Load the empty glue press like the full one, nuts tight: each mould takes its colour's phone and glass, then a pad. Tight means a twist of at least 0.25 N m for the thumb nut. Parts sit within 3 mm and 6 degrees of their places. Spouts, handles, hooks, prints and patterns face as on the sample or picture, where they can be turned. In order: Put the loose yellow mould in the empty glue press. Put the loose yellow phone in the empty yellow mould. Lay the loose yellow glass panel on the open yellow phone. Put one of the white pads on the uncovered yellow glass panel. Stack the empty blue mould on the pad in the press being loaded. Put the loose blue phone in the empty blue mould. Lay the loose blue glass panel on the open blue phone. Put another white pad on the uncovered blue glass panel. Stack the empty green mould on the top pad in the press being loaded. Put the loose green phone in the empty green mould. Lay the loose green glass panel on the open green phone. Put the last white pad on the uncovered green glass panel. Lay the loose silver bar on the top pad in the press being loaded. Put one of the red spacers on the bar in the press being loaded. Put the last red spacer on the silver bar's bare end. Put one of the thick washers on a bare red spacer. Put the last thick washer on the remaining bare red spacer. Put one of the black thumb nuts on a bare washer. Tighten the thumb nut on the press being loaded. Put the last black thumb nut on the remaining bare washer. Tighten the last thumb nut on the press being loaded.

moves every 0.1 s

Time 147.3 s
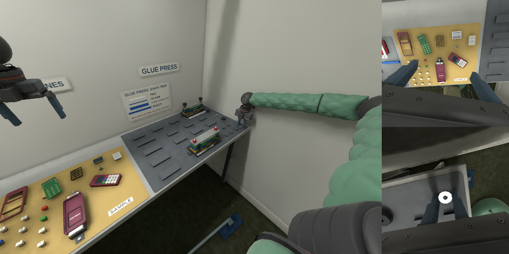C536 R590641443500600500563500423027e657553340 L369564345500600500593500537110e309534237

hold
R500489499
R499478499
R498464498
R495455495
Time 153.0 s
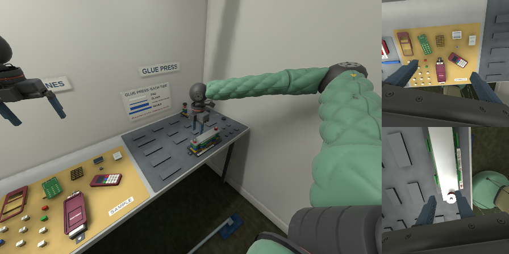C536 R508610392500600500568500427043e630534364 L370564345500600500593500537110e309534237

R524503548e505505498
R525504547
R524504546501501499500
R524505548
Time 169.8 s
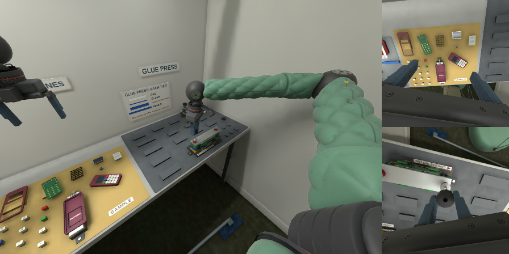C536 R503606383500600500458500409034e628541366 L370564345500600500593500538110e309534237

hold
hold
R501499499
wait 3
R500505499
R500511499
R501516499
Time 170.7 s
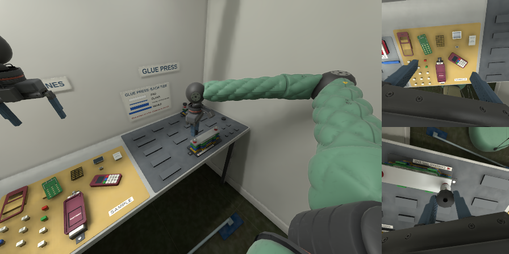C536 R503609383500600500458500409034e628542366 L370564345500600500593500538110e309534237

R501517499
R501515499
R501510499
R500506499e496500503
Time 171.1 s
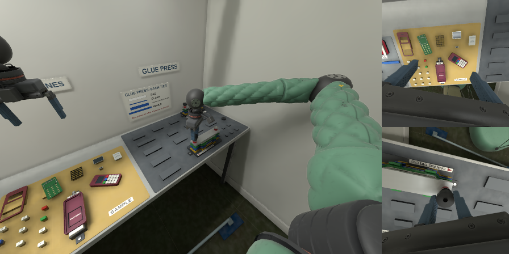C536 R503615383500600500458500409034e628545367 L370564345500600500593500537110e309534237

R500504499
R500502499
R501501499500504500500
R501500499500523500500
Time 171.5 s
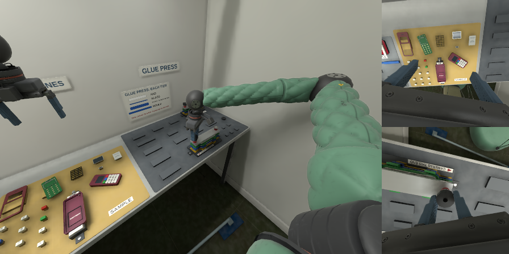C536 R503616383500600500456500410034e627544367 L370563345500600500593500538110e309534237

R501500499500544500500e496501503
R500500499500555500500
R500500499500557500500e497500503
R500500499500558500500
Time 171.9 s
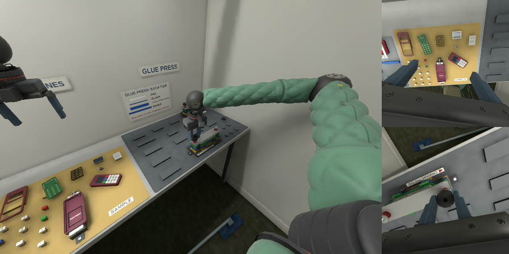C536 R503616383500600500408500460034e627544367 L370564345500600500593500538110e309534237

R501500499500558500500e495500503
R501500499500558500500
R501500499500558500500e497499502
R501500499500557500500
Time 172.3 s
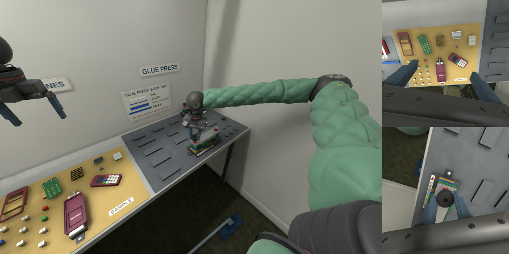C536 R503617383500600500409500541034e627544367 L370564345500600500593500538110e309534237

R500500499500557500500e495499503
R500500499500558500500
R501500499500558500500e495499503
R501500499500558500500
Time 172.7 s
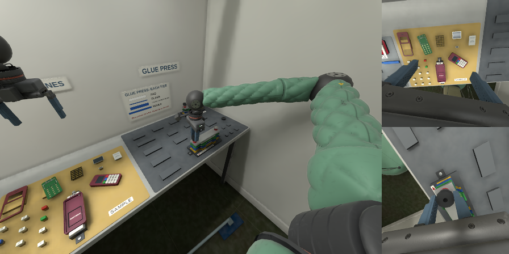C536 R503616383500600500467500594034e627543367 L370564345500600500593500537110e309534237

R501500499500558500500e497499502
R501500499500558500500
R501500499500557500500e495500503
R501500499500557500500
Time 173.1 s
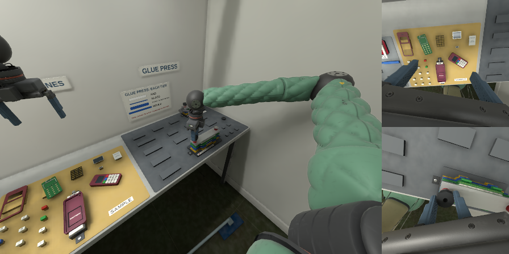C536 R503616383500600500547500588034e627542366 L370563345500600500593500538110e309534237

R501500499500558500500e495499503
R501500499500557500500
R501500499500558500500e494499503
R501500499500558500500
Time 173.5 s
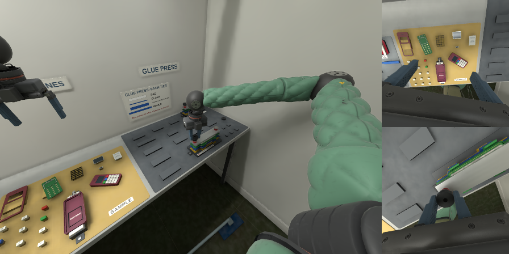C536 R503617383500600500597500525034e627542366 L370564345500600500593500538110e309534237

R501500499500558500500e495499503
R501500499500558500500
R501500499500557500500e495499503
R501500499500557500500
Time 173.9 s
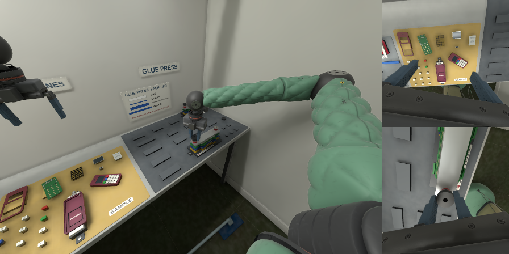C536 R503617383500600500585500447034e627541367 L370564345500600500593500538110e309534237

R500500499500559500500e496499503
R500500499500557500500
R500500499500540500500
R501500499500520500500
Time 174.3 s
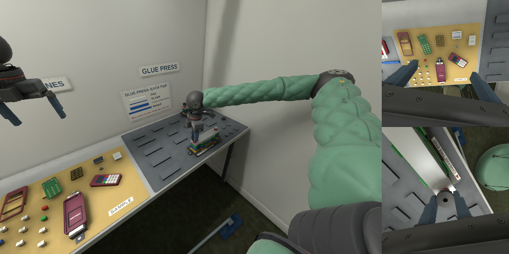C536 R503617383500600500526500403034e627541367 L370564345500600500593500538110e309534237

hold
hold
R500500499500477500510e495499503
R500500499500455500500
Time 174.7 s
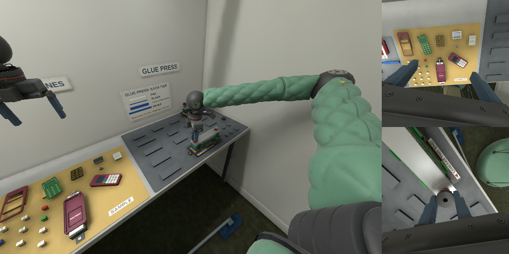C536 R503617383500600500531500405034e627541367 L370564345500600500593500537110e309534237

R500500499500443500500e496502503
R501500499499443500500
R501500499500443500500e495502503
R501500499500442500500
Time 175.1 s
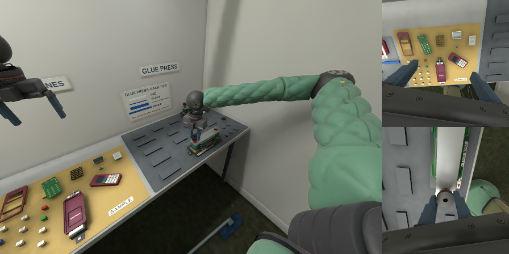C536 R503617383500600500589500455043e627541366 L370563345500600500593500537110e309534237

R500500499500443500500
R501499499500444500500e495502503
R501498499500443500500
R500498499500444500500
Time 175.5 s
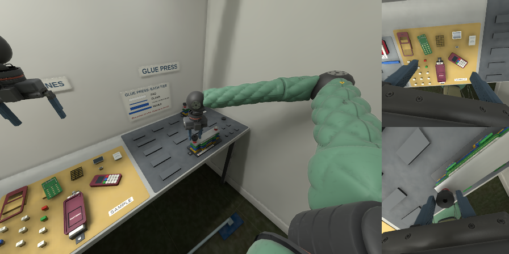C536 R503617383500600500594500534044e627542366 L370564345500600500593500537110e309534237

R500499499500444500500e496502503
R500499499500444500500
R500498499500444500500
R501499499500444500500e496502503
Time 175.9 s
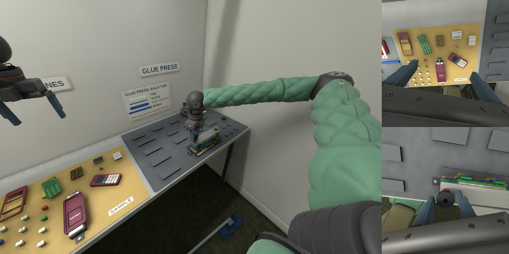C536 R503617383500600500540500592044e627543367 L370563345500600500593500538110e309534237

R501499499500444500500
R500499499500444500500e494501504
R500499499500444500500
R500498499501445500500e496501503
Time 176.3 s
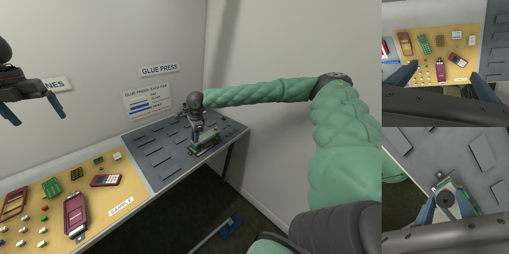C536 R503617383500600499462501592044e627543367 L370564345500600500593500538110e309534237

R501499499501445500500
R501498500500444500500e495502503
R501499499500444500500
R500499499500444500500e496501503
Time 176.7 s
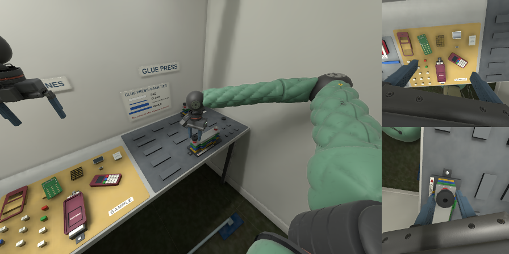C536 R503617383500600500407500538044e627544367 L370564345500600500593500538110e309534237

R501499499500443500500
R500498499500444500500e496501503
R501499499500445500500
R500499499500443500500e497502503
